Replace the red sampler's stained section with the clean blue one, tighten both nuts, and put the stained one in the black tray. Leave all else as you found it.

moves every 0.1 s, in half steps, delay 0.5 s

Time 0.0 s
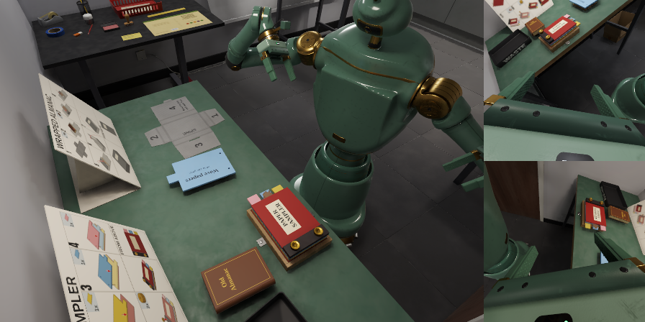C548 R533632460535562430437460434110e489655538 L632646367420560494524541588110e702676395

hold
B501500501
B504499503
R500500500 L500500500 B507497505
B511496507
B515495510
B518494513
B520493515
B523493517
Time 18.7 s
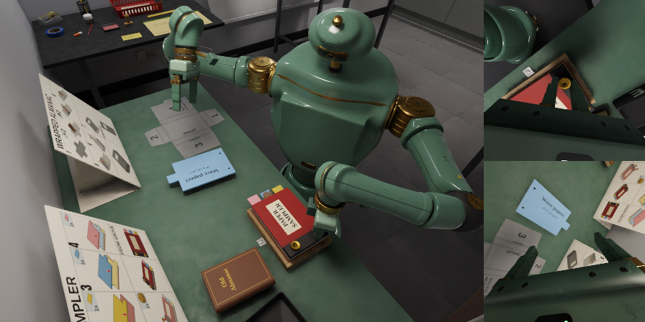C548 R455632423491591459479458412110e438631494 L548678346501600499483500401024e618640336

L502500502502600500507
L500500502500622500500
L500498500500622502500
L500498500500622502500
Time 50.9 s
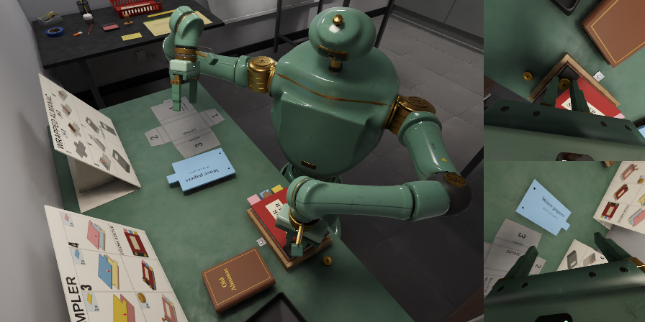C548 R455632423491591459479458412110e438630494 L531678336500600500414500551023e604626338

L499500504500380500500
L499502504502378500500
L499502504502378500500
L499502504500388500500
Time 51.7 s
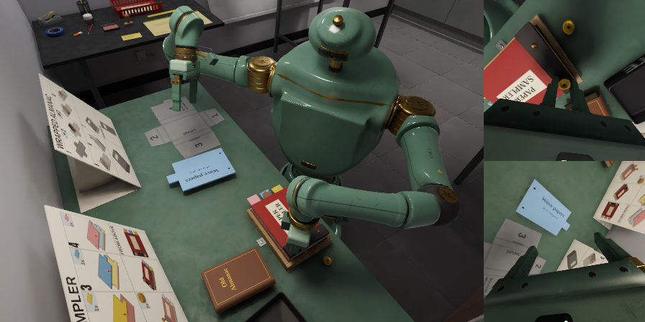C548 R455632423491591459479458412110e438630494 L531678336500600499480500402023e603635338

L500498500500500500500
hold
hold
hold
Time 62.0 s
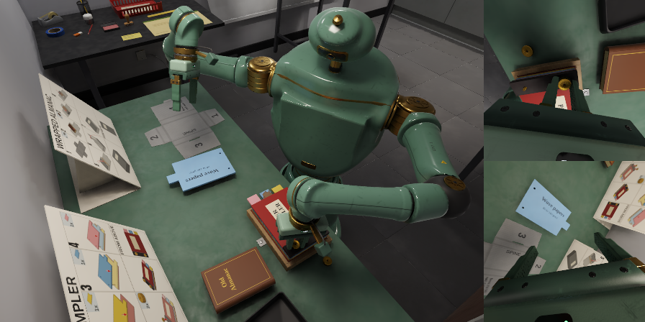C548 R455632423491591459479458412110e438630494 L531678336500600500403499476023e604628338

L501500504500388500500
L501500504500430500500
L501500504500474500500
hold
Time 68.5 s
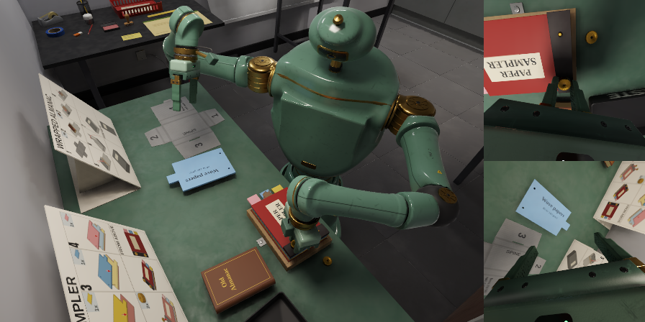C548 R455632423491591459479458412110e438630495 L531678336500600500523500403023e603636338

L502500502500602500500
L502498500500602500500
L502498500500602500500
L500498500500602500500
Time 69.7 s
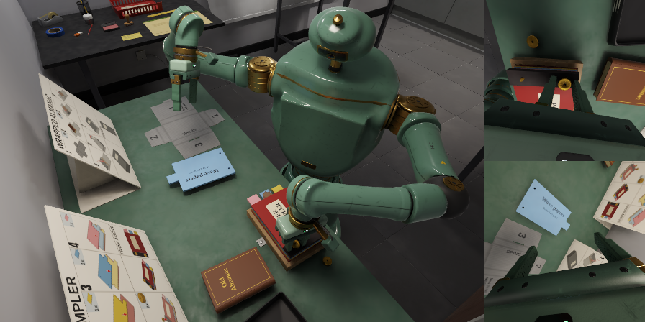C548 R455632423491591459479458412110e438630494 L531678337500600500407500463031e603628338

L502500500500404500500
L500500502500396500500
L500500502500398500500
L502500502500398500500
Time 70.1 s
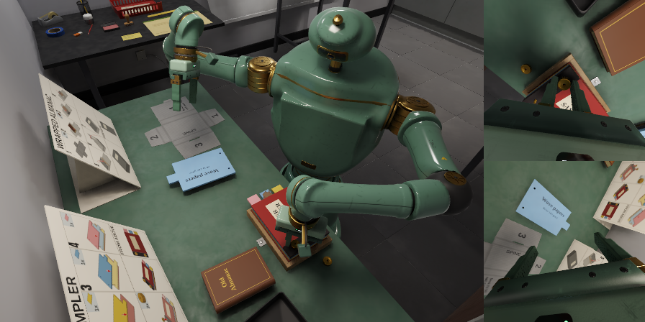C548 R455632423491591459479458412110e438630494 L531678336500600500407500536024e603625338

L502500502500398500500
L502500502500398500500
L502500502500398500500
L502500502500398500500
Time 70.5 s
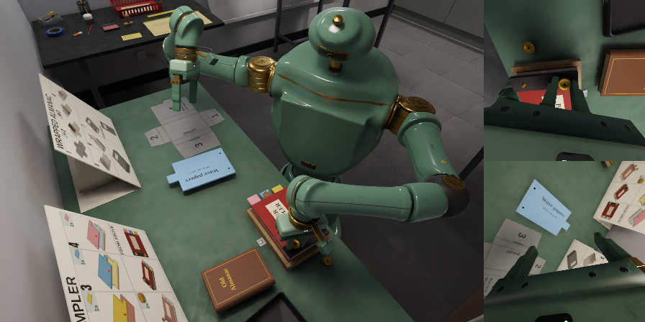C548 R455632423491591459479458412110e438630494 L531678336500600500402500479024e603627338

L502500502500398498500
L502500502500404498500
L502498502500438500500
hold
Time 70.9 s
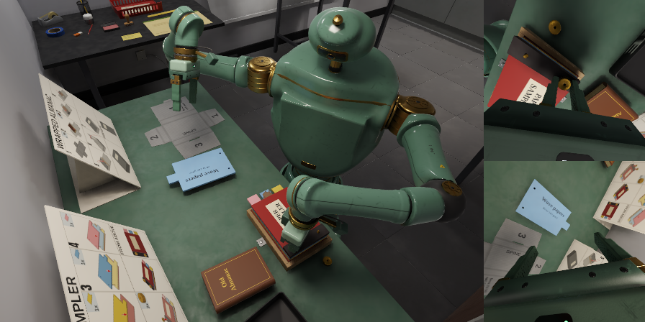C548 R455632423491591459479458412110e438630494 L531678336500600499451499413024e603631338

L502496502
L502492502
L502490502
L500490502
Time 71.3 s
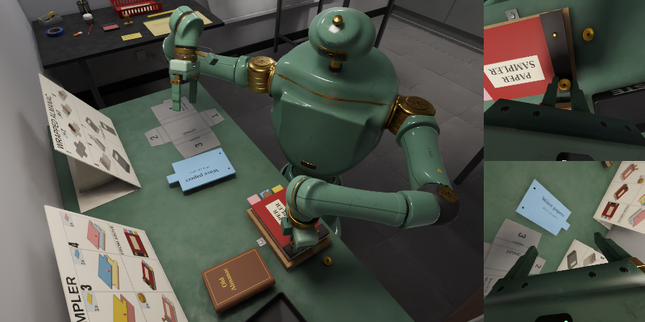C548 R455632423491591459479458412110e438630494 L531678336500600499519499402024e602635338

L500492502
L500492502
hold
hold
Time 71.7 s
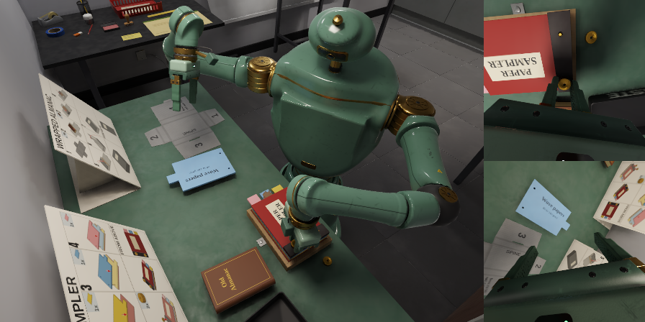C548 R455632423491591459479458412110e438630494 L531677336500600499523499403024e603635338

L502498500
hold
hold
hold
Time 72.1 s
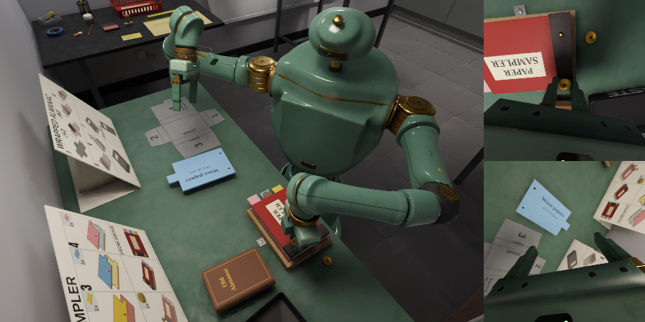C548 R455632423491591459479458412110e438630494 L531676337500600500523500403024e602634338

L507488491502520500500
L515478478502542500500
L527484463500560500500
L534498454500572500500
L535506450500578500500
L535510452500580500500
L530524458500582500500
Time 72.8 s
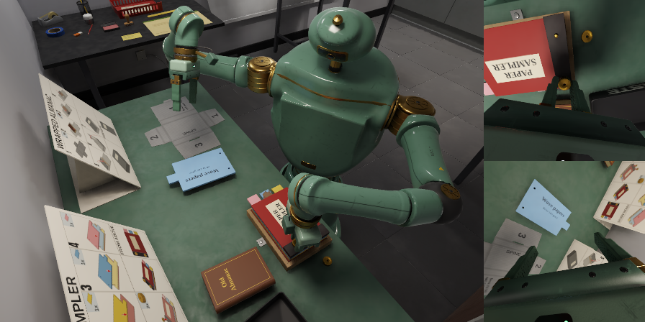C548 R455632423491591459479458412110e438630494 L532674335500600500513500401024e603633338

L525538467500582500500
L515550482500580500500
L507556495500580502500
L502558500500580502500
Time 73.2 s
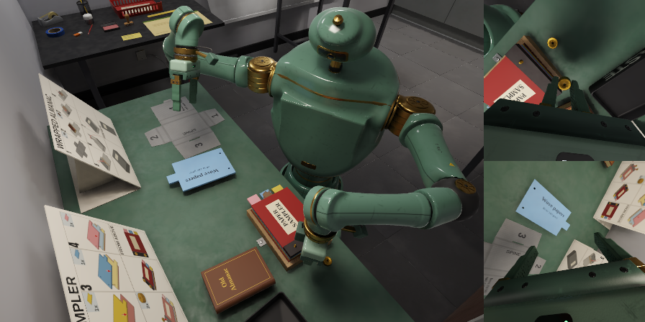C548 R455632423491591459479458412110e438630494 L538674327500600500468501405024e608629337

L502552500500580500500
L500530500498568500500
L500510500498552500500
L500506502500528502500
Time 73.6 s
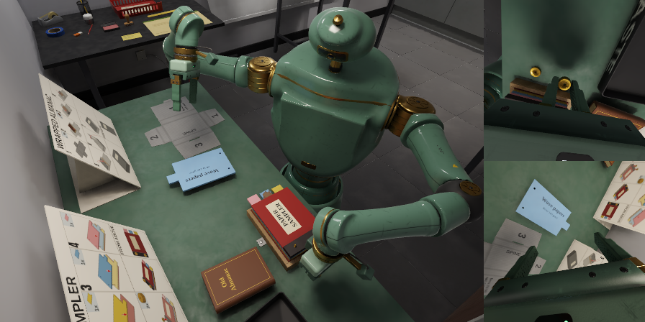C548 R455632423491591459479458412110e438630494 L543681320501600501420501440024e612630337

L502512502
L502510500500502500500
hold
hold
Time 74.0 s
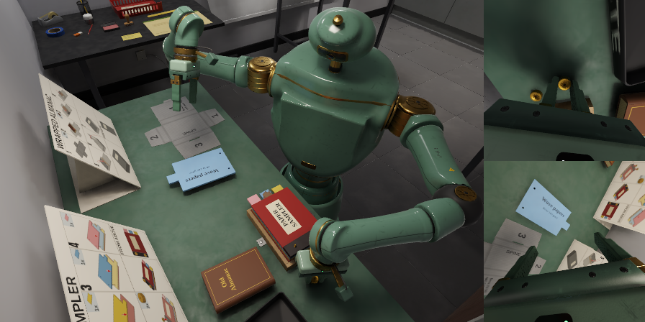C548 R455632423491591459479458412110e438630494 L543692319501600500400501496024e613633336

hold
L500500500500500500520
hold
hold
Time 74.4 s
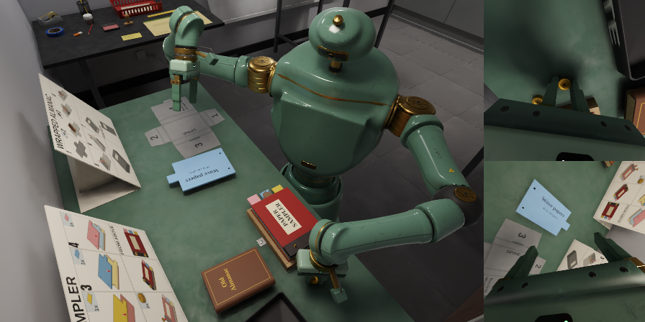C548 R455632423491591459479458412110e438630494 L543694319500600500400500505024e613634336

L502494502
L502472502
L500444500
L500416502
L499404504500504502500
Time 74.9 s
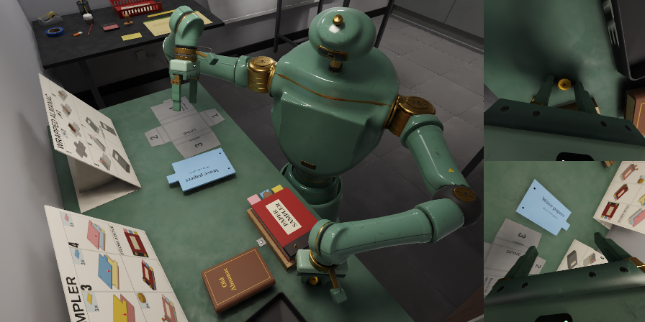C548 R455632423491591459479458412110e438630494 L543694319500600500400500505044e613634336

L498426512495516505500
L495460520489526507500e516484502
L495486524487532506500e518498500
L495494526487536508500e520504499
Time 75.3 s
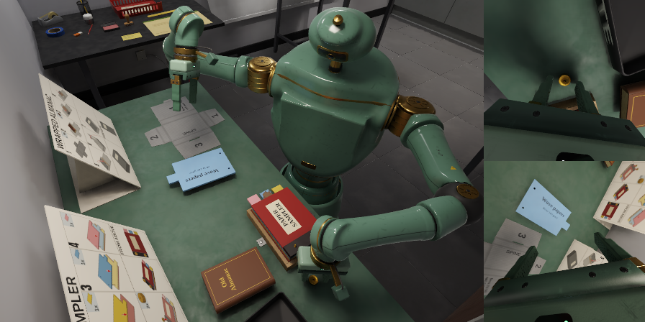C548 R455632423491591459479458412110e438630494 L543690319500600500400500505044e613631336

L494498528487536508500
L494498528487534508500
L493498525487534508500
L492498527487534508500
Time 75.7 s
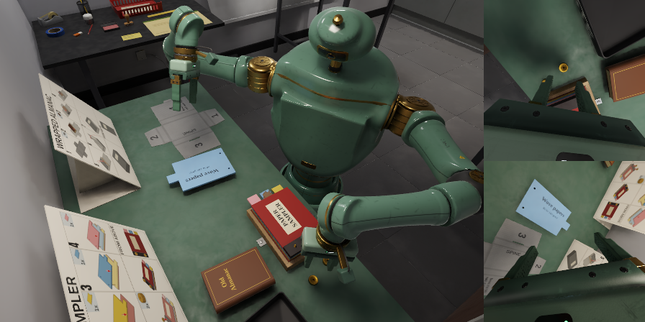C548 R455632423491591459479458412110e438630495 L542674322497600496401498516044e615623337

L494496528487536508500
L495496526487536510500
L494496528487534510500
L494498528487534508500
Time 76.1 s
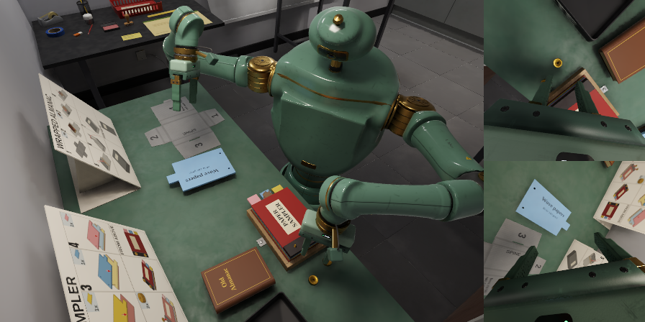C548 R455632423491591459479458412110e438630495 L541673327489599487409495541044e619624337

L492498527487534508500
L492500527487532508500
L495518522489526507500
L498536516493518505500
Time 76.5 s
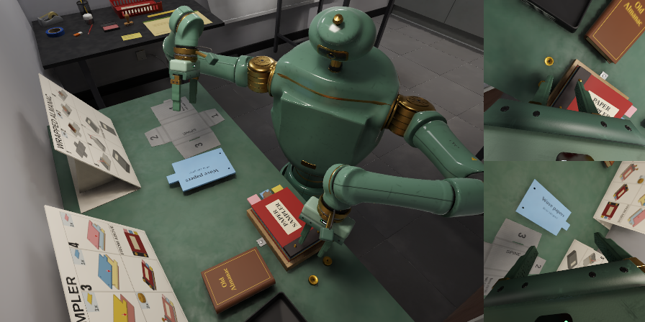C548 R455632423491591459479458412110e438630495 L539672332478596481423495563044e623625337

L501540508498510502500
L501532504
L500516502
hold
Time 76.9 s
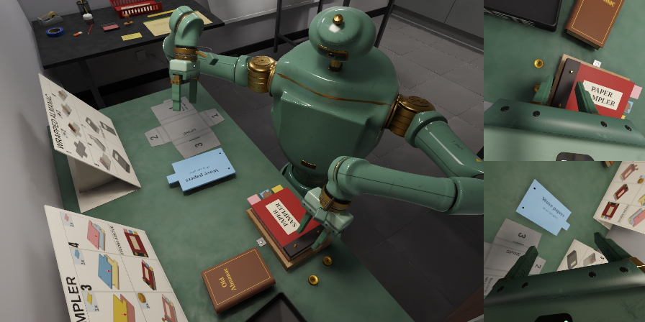C548 R455632423491591459479458412110e438630495 L538672338468592478441498581044e627626337

hold
L502500500500500500460
L502500500500500500460
L502498500500500500465
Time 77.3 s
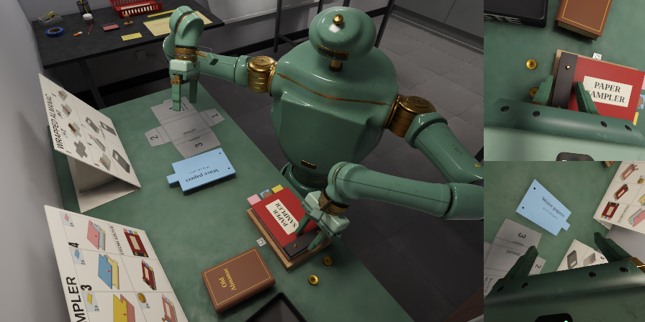C548 R455632423491591459479458412110e438630495 L538679340464591479449500586044e628630337

hold
hold
hold
hold
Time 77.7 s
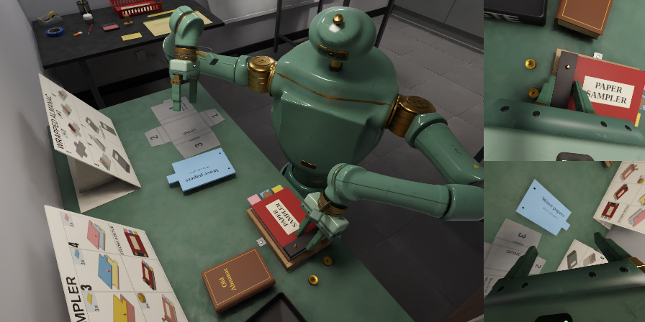C548 R455632423491591459479458412110e438630495 L538680340464591479449500586031e628631337

hold
L500482502
R502502498500502500460 L500464502
R510514485499506494460 L500450502498500502500
R521530466500512488460 L500444502500500502500
R531546446500520482470 L501442504511500508500
R541554433499524476500 L503440510522500513500
R552558428499526474500 L506448513528500518500
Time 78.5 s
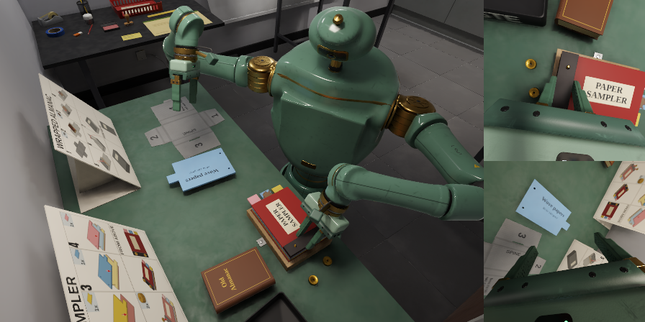C548 R455632423491591459479458412110e438630495 L538679340464591479449500586031e628630337

R558560429501528474500 L506456517532498520500
R563560432501528474500 L506464517534500521500
R567558432501526474500 L506464517534500521500
R571556435503526476500e513556413 L506462517534500521500
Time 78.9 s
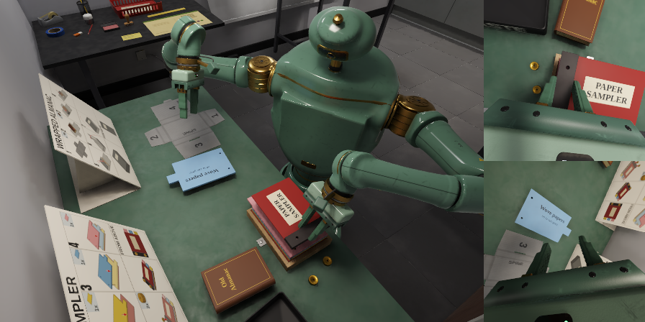C548 R459638416494591460468460414050e437633489 L538668341462590481449497586031e629626337

R577556439503526476500e524558410 L506460517532500520500
R580554444503526476500e529558419 L506462517532500520500
R582552446505526476500 L508460517534500521500
R583550450505524478500e535540432 L508460517532500520500
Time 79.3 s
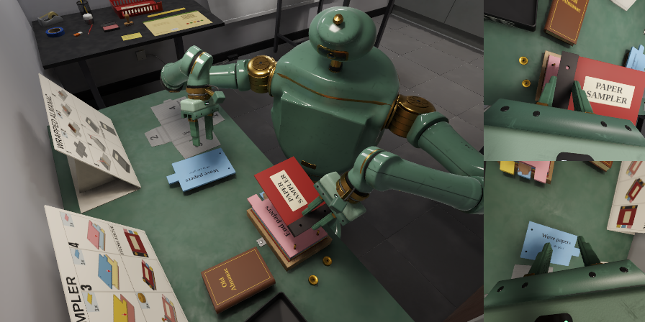C548 R470650401504592461445470422050e436641472 L539659344450587501451471582031e636629338

R582546456505522480500e536536440 L506462513530500518500
R567536468504518484500e528526455 L505470511524500515500
R547526478504512488500e520516472 L505478509519500511500
R526512489501506494500e510506487 L503488506509500505500
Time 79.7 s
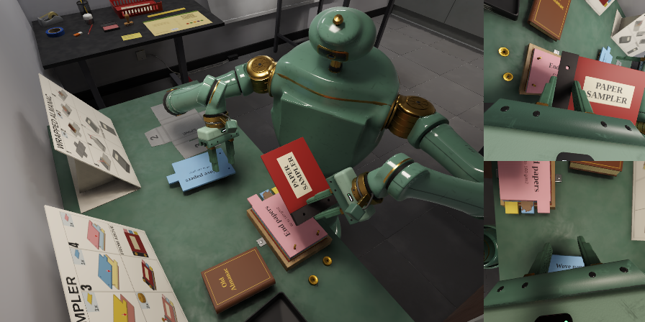C548 R486663388513592462427483434050e440653454 L540651348438576520457446572031e642634340

Re502502498
hold
hold
R500498500
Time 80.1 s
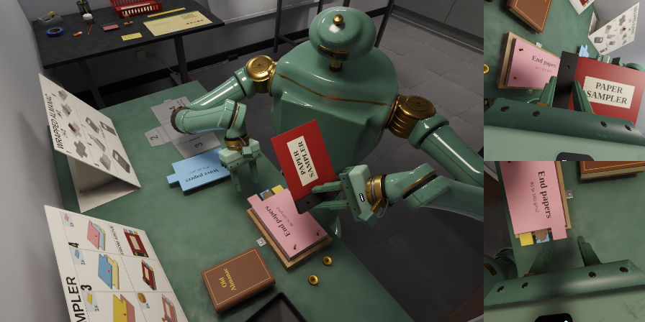C548 R502672379520591464416497446050e447661441 L542643350429562535465427558031e646638341

L500498502
L499498504
R500496502
hold
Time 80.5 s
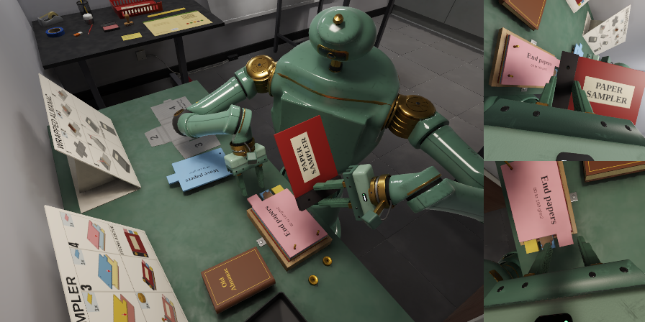C548 R505674377521591464414500449050e448661439 L542642351428559537467424555031e647639341

L500498502
R500500500
hold
hold
hold
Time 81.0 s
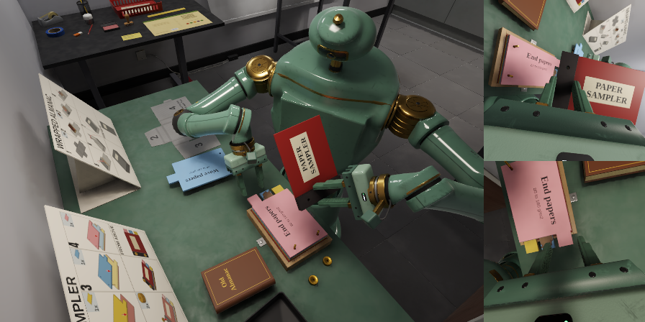C548 R505674377521591464414500449050e448661439 L542642351428559537467424555031e647639341

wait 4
L502500500
hold
hold
hold
R504506501506500503500
R506512499509500505500
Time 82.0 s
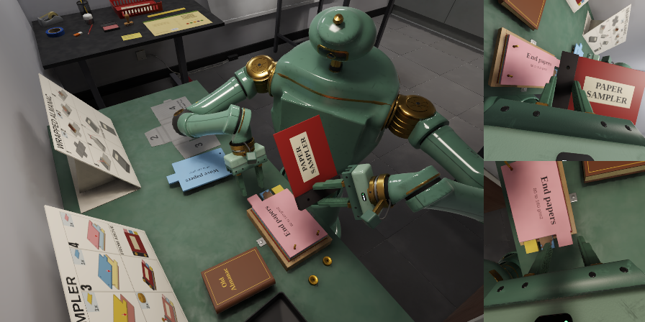C548 R505674377521591464414500449050e448661439 L542642351428559537467424555031e647639341

R507516495513500508500
R507516495513498508500e505476474
R506518497513498508500e505474476
R506518497511500508500e505480480
R504520499507500505500
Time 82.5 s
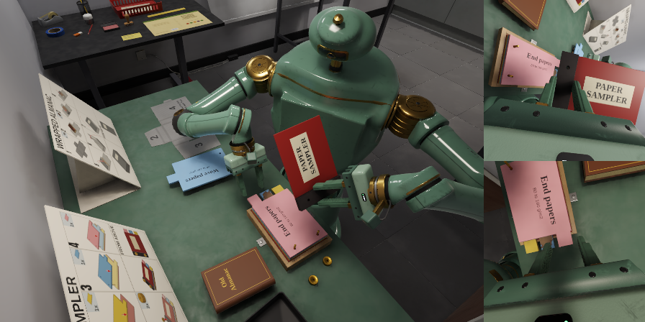C548 R505674377521591465414500449050e448661439 L542642351428559537466424555031e647639341

R502522500
R500514502
R502504502
hold
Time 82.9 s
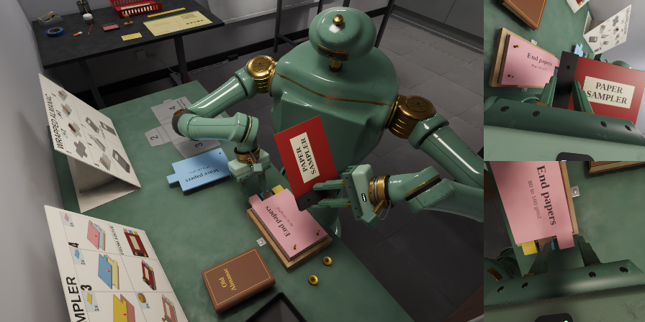C548 R506678376516595474415500448050e449657434 L542642351428559537466424555031e647639341

hold
R500500502
R500504502
R500506500
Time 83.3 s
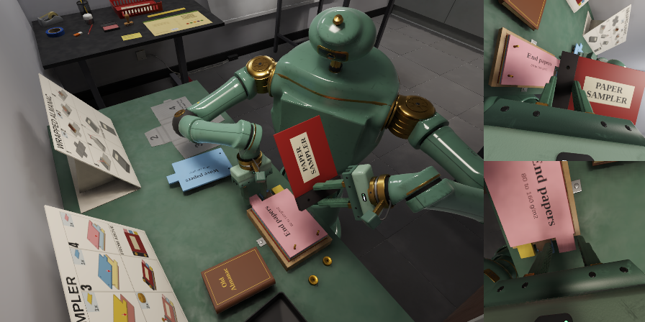C548 R507682375514597478415500448050e450657433 L542642351428559537467424555031e647639341

R500508500
R500508500
R500508502
R500498502
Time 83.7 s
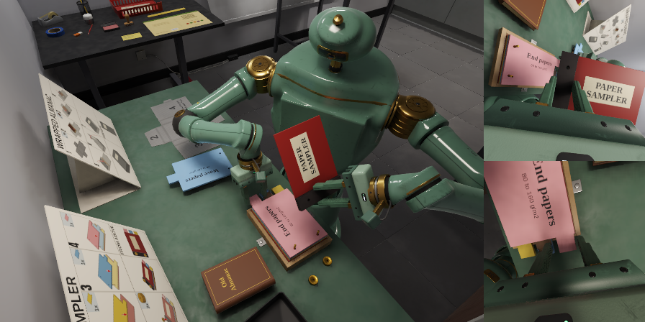C548 R507682376514596478415500448050e450657433 L542642351428559537467424555031e647639341

hold
hold
hold
hold
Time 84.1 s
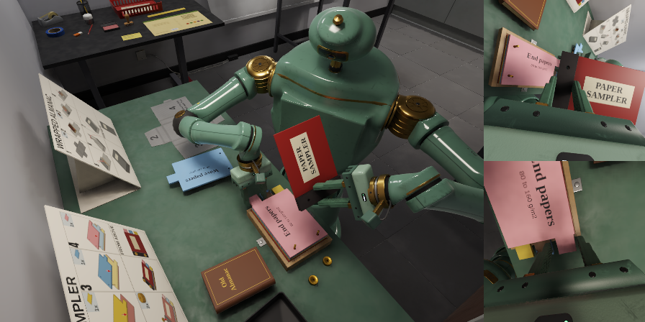C548 R507684375514596478415500448050e450658433 L542642351428559537467424555031e647639341

hold
R502500500500500500460
R502500500500500500460
R500500500500500500460
R500500500500498500490
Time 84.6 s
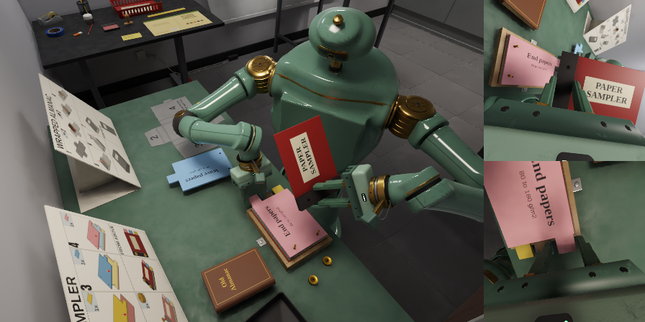C548 R507684375514596478415500448050e450657433 L542642351428559537467424555031e647639341

R500500500500498500490
R502500500500500500490
hold
hold
R500482500
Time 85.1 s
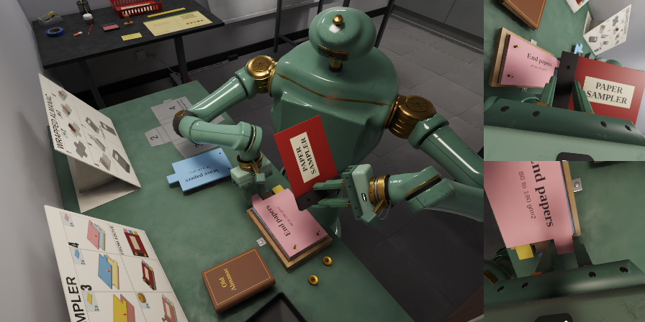C548 R507684375514597478414500448034e450657433 L542642351428559537467424555031e647639341

R500466500
R502456500
R502456502
R502462502
R500474500
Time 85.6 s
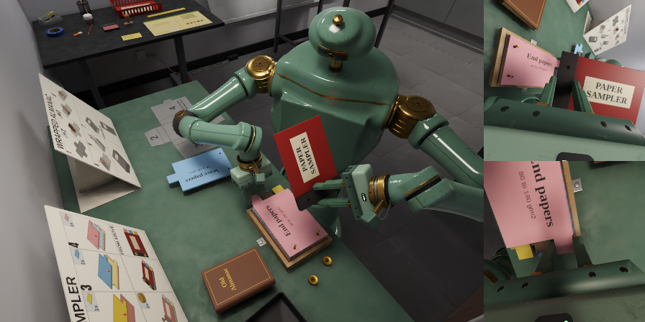C548 R507684375514597478415500448033e450657433 L542642351428559537467424555031e647639341

R500484500
hold
hold
hold
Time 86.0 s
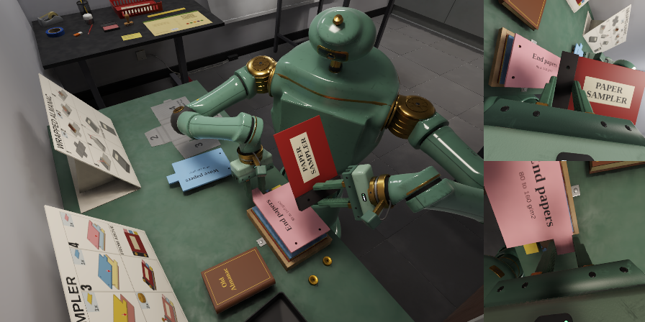C548 R507675375513597478415500448033e450652431 L542642351428559537467424555031e647639341

R484490518
R463480535
R443470553
R433466564e460488575
